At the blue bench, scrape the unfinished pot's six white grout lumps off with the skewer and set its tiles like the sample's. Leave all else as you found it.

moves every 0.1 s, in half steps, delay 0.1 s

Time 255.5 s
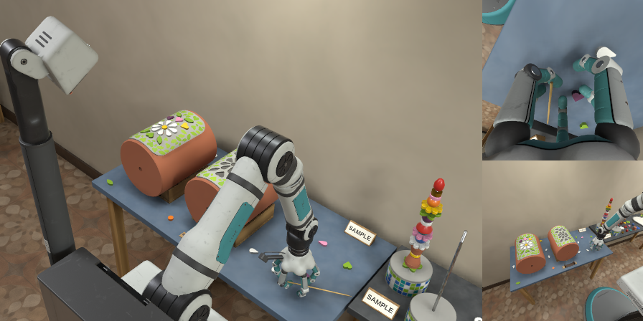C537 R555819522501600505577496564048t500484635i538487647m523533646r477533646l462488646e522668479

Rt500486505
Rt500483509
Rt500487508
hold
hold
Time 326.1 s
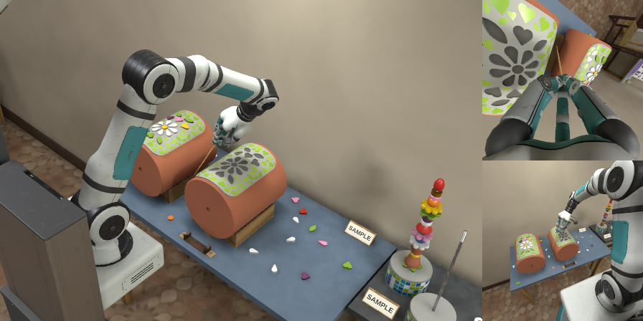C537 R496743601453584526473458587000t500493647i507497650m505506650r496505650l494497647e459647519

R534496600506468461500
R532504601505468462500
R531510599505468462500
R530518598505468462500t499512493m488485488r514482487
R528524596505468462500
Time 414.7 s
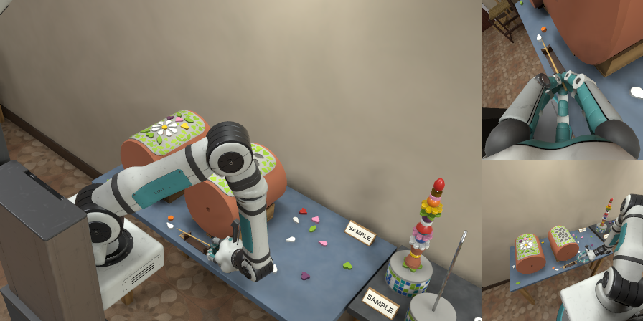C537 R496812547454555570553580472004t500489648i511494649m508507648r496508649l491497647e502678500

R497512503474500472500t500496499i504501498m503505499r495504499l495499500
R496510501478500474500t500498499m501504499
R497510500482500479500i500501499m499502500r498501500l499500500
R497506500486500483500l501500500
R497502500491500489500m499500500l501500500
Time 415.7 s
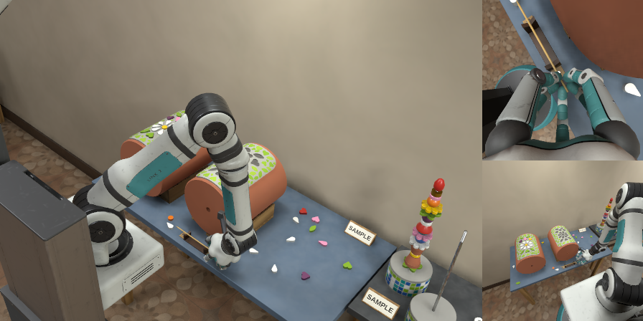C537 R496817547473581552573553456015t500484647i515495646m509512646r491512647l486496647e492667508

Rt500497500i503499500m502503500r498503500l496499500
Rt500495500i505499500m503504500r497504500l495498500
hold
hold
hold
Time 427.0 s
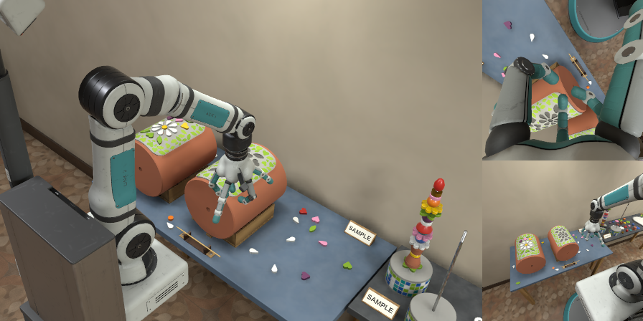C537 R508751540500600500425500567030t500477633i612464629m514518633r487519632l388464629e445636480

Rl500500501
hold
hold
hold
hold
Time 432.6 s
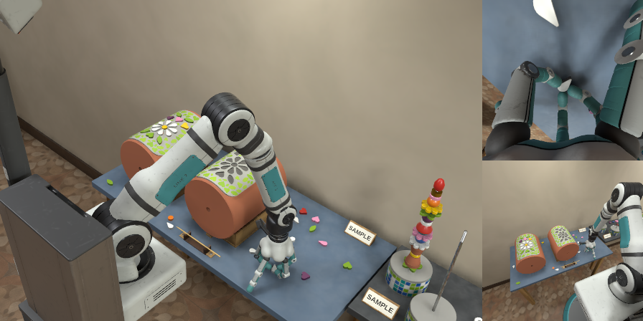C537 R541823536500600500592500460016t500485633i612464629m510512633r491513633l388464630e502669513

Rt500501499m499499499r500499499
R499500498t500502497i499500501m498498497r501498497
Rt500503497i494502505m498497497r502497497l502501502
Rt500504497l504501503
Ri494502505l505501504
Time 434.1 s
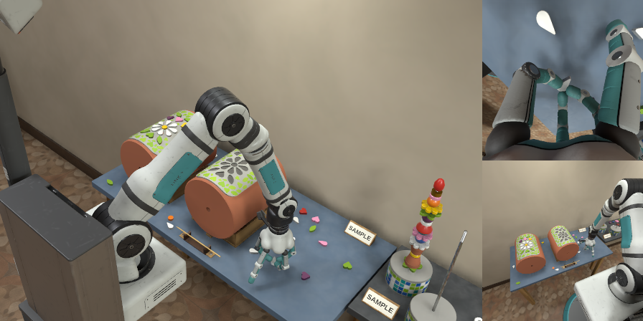C537 R541814540499600502590502457013t500486632i593470643m508511633r491512632l401468641e498665512

R488400554513514510500
R485398557515512508500i498501501l502501501
R482398559518508509500
R479398559518502509500
R473402562516488507500l502500501
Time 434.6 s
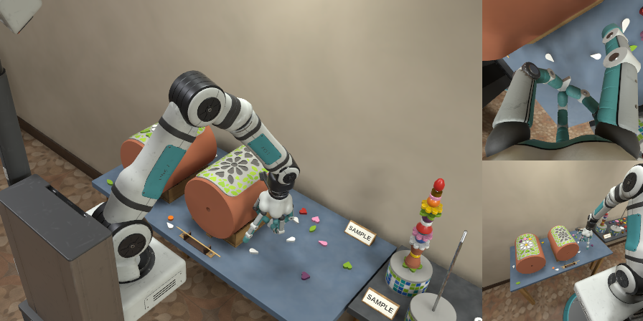C537 R537788556492598516585515449013t500486632i589471645m508511633r491512632l405469643e485653507

R464410566514476504500
R454424567511460501500
R447434568509446498500
R442446564505438496500
R442454562503438495500
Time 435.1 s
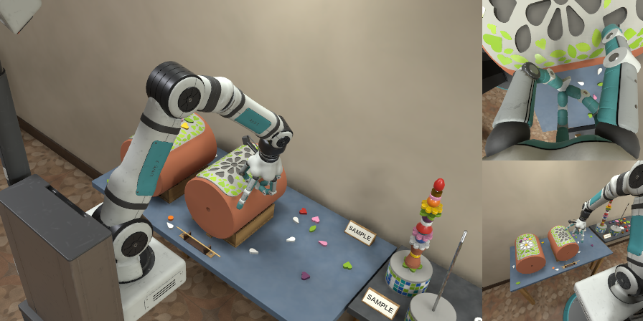C537 R525766574485597521596519482013t500486632i589471645m508511633r491512632l406469643e474646505

R450466550503448495500
R461474538502460496500
R477482522500474497500
R489490509502486499500
R496496501
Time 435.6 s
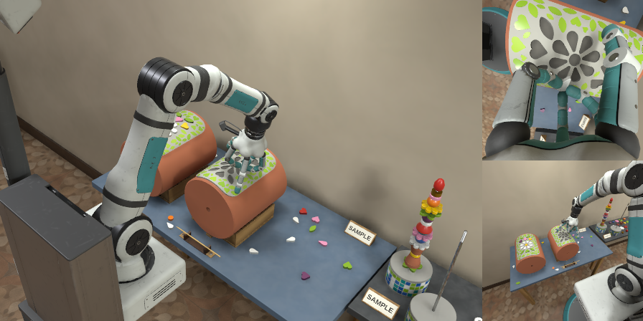C537 R514759585482597515597515520013t500486632i589471645m508511633r491512632l406469643e469646509

hold
hold
hold
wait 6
R499504498500502500500
R497510500
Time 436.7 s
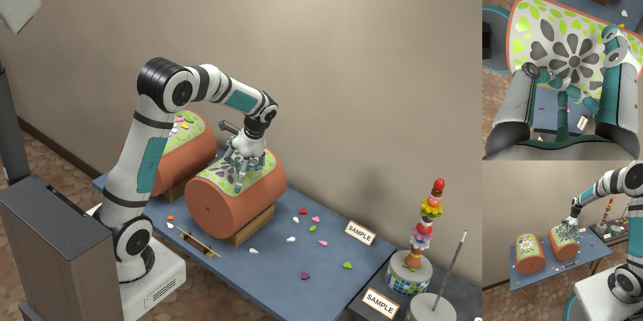C537 R514759585482597516597515521013t500486632i589471645m508511633r491512632l406469643e468646509

R496514501498504501500
R494516499
R494516499
R496516501
R497512500
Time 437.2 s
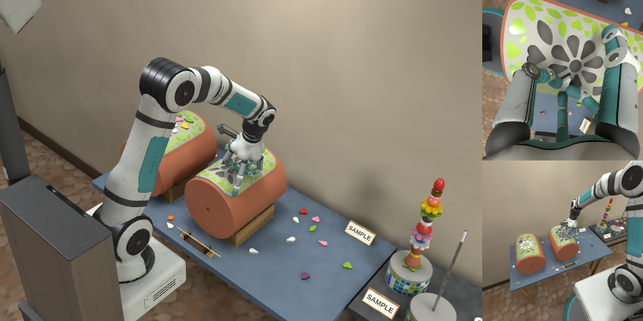C537 R513764586482597516597516519013t500486632i589471645m508511633r491512632l406469643e469647510

R499508498
R500502500
hold
hold
R503500497
R502500496
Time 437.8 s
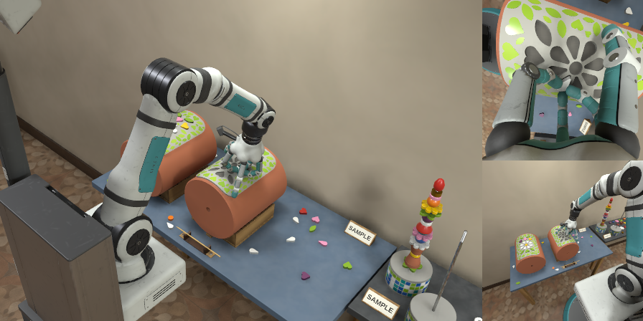C537 R513765586481597516597516519013t500486632i589471645m508511633r491512632l406469643e470647511

R499500493
R496500495m497497498r503494496l501501500
R495498497
R497498497
R500500497l503501501
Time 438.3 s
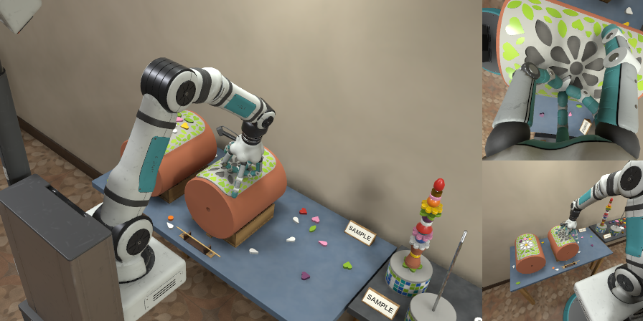C537 R512765586482597516597515519013t500486632i589471645m508511633r491512632l407470644e470647511

R502500499
hold
hold
Rt500503499m499499499r502497498
R500498497t500501500m501500500r501500500l499500500
Rt500499500r500501500
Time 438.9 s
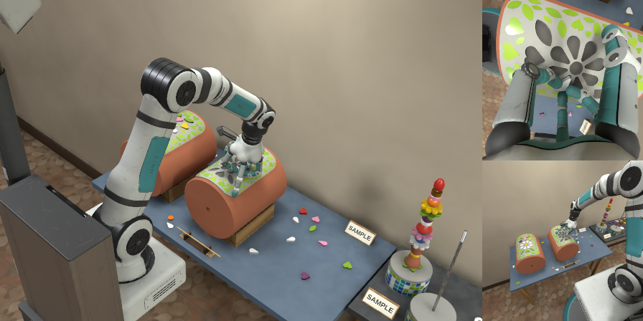C537 R512765586481597516597516519013t500486633i589471645m508511633r491512633l410471645e470647511

Rm501501500r499501500
Rt500498500m501502500r499501500
Rt500498500r498502500
Rt500497500m501503500
Ri510497495m502503500l491497495
Ri513496492m501502500l487495492
Ri513496492l486495491
R500494497i512496491l488496491
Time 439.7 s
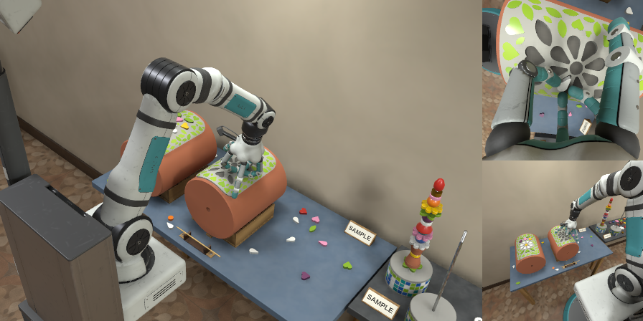C537 R513765586482597516597516519020t500482632i598468641m511514633r489515633l400468640e470647511

R502488496i511496492l490497492
R502488496i509497493l492498494
Ri506498495l495498496
hold
R500498497i502499498
hold
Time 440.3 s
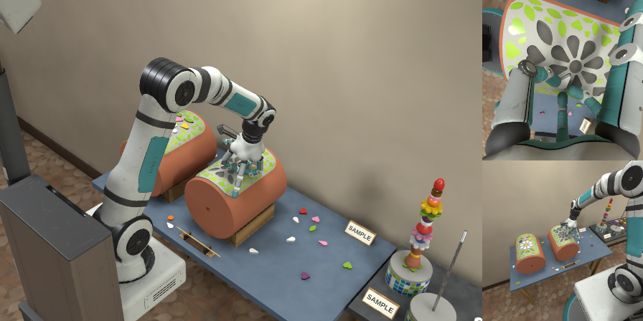C537 R513764586482597516597516519020t500482632i611464631m511514633r489515633l388463630e469647511

hold
Ri501500499
R502498496
hold
hold
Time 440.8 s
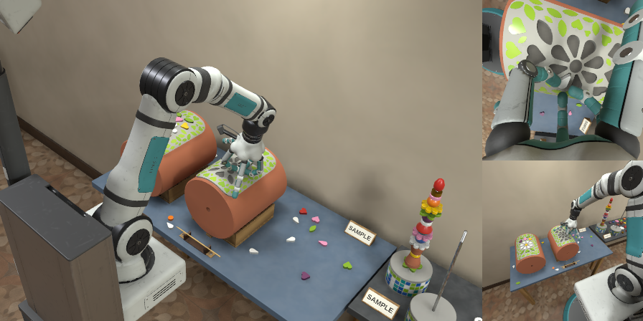C537 R513764585482597516597516519020t500482632i613463629m511514633r489515633l388463630e469647510

hold
R497494500500502500500t500503500m498497500r502497500
R495492504t500505500m497496500r503496500
Rm497496500r503496500
R499500498501500502500t500505501m497496500r503496500
R499506498t500505501m497496500r503496500
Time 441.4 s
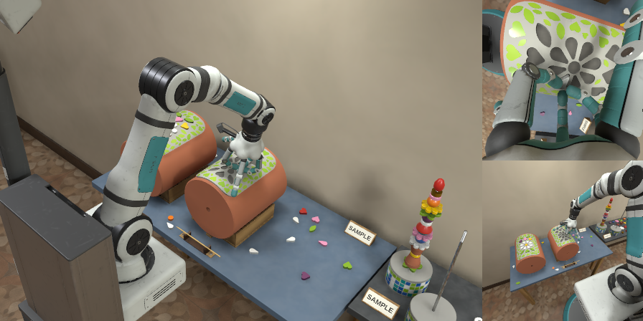C537 R512763586482597516597516518011t500487632i613463629m508511633r492511633l388463630e469647510

R497510500t500505500m497496500r503496500
R497512500t500506499m496495499r503496499
R496514498t500505500m496495501r504495500
R496512498500500500500m495496501r505496501
Rt500503498i499500501m496498498r504498498
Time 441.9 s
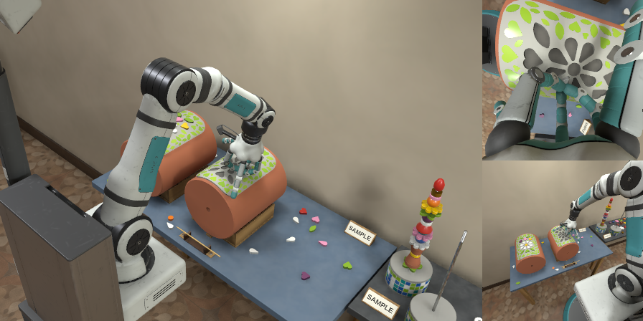C537 R512765587481597517597516518000t500494633i613463629m506505633r493506633l388463630e470647511

Rt500512490i496501504m491492491r509492491l502501502
Rt500519481i494502505m487486483r513487483l505502505
Rt500520480m486485482r514485482l506502506
R495504497t500510488i498501501m491492489r508492489l503501503
R499496496t500493498i503499497m501505497r499506497l498500498
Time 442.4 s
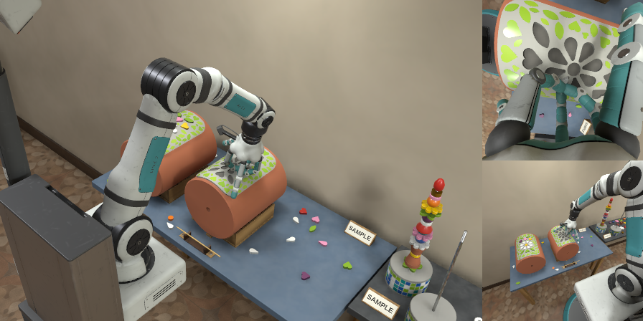C537 R512765587482597516597516518000t500496632i607465634m506504632r494504632l392465634e470647511

R511484491498508501500t500484500i506498495m508514500r492515502
R531472490498518501500t500482502m508515501r492515502l495498495
R562480487497538505500t500485503m507513503r493512503
R589498485494554508500r496506501
R604522484491560508500m502503501
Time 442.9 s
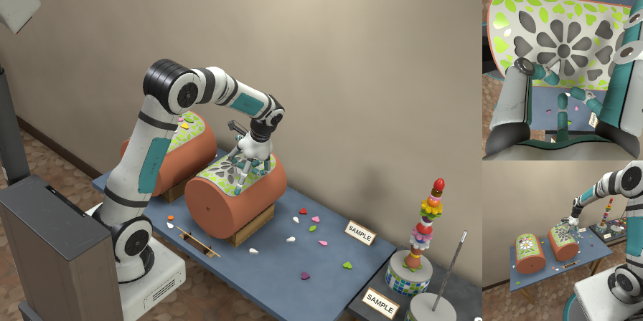C537 R521762585482597518598519497030t500477632i613463629m513519632r487519632l388463630e472648510

R605540485490560506500
R601558486490556503500
R595570486488548502500
R586580488486540499500
R579588489486534496500
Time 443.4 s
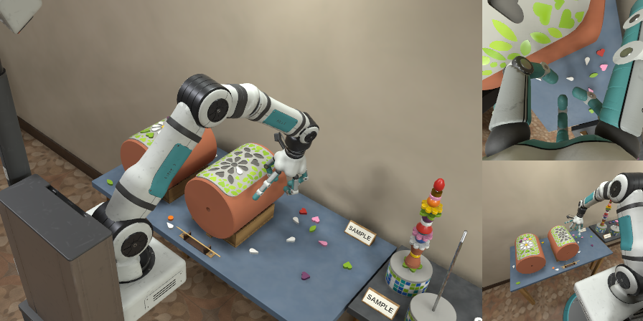C537 R549776582486598515583520448034t500475633i613463629m514520633r485520633l388463629e488659516

R572596492486530493500
R566600494485526492500
R558602498487524490500
R552600500488520489500
R540584501491516489500
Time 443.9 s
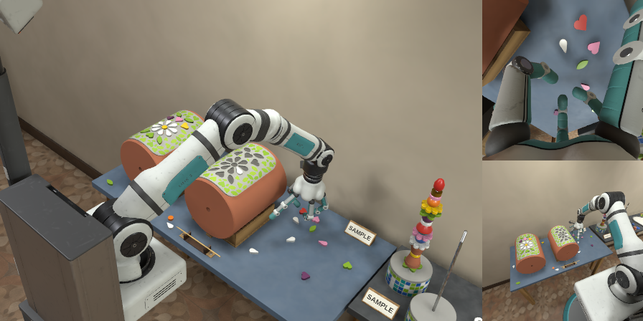C537 R567802580494600505567508426034t500475633i613463629m515520633r485520633l388463629e503680525

R530566501492512491500
R517540502496508493500
R508520501
R503504500500500497500
hold
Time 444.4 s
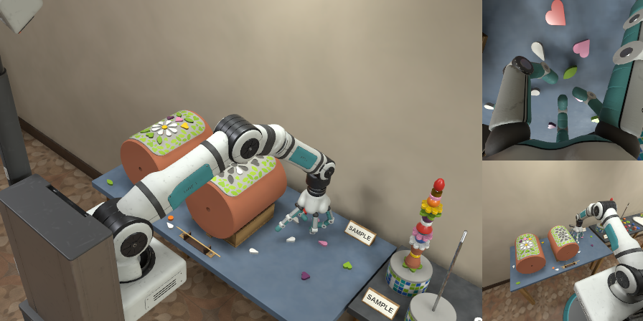C537 R574815581499600500561501421034t500475633i613463629m515520633r485520633l388463629e508694529

hold
hold
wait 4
R507506505t500502500m499498500r501498500
R513518510499500498500t500506500m497496500r503496500
R513528510m497496500r503496500
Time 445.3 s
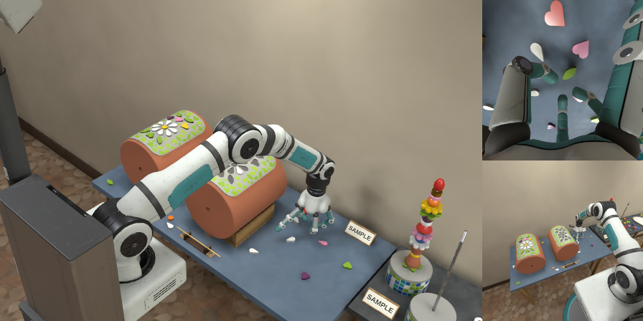C537 R574816581500600500561501421034t500475633i613463629m514520633r485520633l388463629e508695529

R509528505t500505500m497496500r503496500
R503520500t500504500m497496500r503496500
R499514498t500505500m497496500r503496500
R499506498t500505500m497496500r503496500
Rt500505500m497496500r503496500
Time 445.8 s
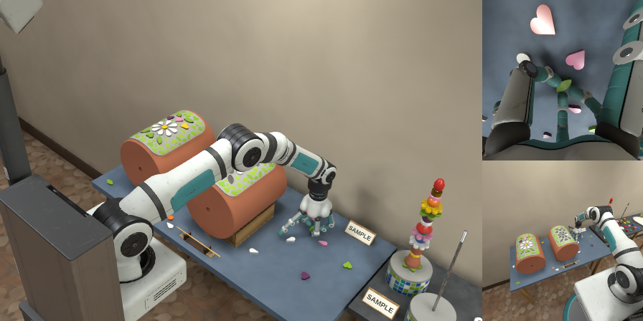C537 R576822583500600500561500421019t500483633i613463629m510514633r490514633l388463629e510702531

Rt500501500m500499500r500499500
Rt500502498i499500501m499498498r501498498l501501501
Rt500503496i497501503m498497496r502497496l504502504
Ri495502504m498497497l506502505
Rt500505497i494502505m497496497r503496497l506502505
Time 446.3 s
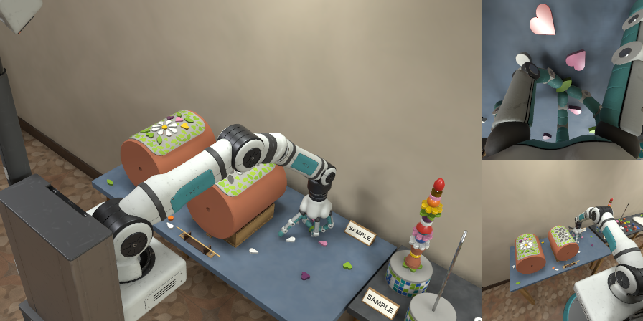C537 R576823583500600500561500421015t500486633i612463630m509513633r491513633l389464630e510702531

Ri495502505l506502505
Ri494502505m498495497l506502505
Rt500506496i494502505m497494496r503496497l506502504
R499498498i494502505l506502504
R499494498i494502504l506502504
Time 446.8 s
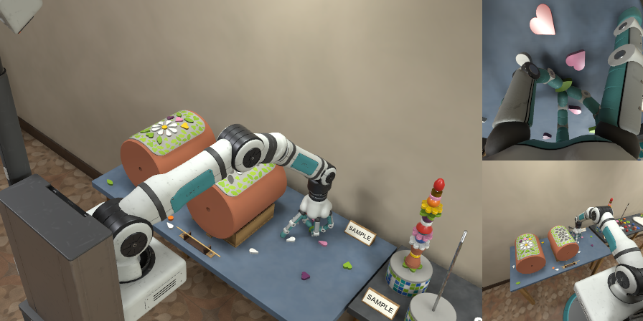C537 R576823583500600500561500421014t500486632i604466637m508513633r491512632l397467637e510702531

R499484498i496501503l507502504
R493460498500500503500
R486434499498502507500i498500501m498493496l507502504
R476408499498506510500i500500499l507502503
R467390501498508510500
